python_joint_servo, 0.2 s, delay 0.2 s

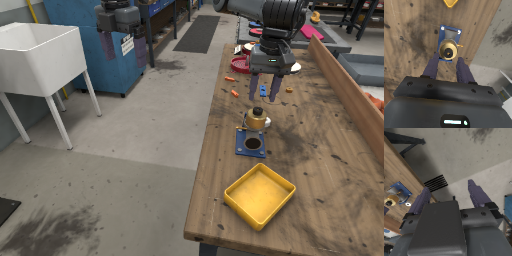R joints 21 -10 -40 83 21 -107 20, 460 48 258, 0 0 -100, 0 -100 0, 94. L joints 3 -12 47 105 -54 -103 -157, 346 403 180, 0 1 -100, 29 -96 -1, 44. Torso joints 716. Base. Camera 898 453 483, -70 -33 -63, -43 90 1
right.servo_j([0.367, -0.181, -0.700, 1.446, 0.370, -1.861, 0.357])
right.gripper.move(0.094)
left.servo_j([0.053, -0.207, 0.825, 1.825, -0.948, -1.797, -2.748])
left.gripper.move(0.044)
torso.move(0.716)
base.move(0.000, 0.000, 0.000)

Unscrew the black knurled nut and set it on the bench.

right.servo_j([0.374, -0.179, -0.704, 1.462, 0.371, -1.880, 0.361])
left.servo_j([0.068, -0.223, 0.842, 1.846, -0.947, -1.821, -2.768])
torso.move(0.699)
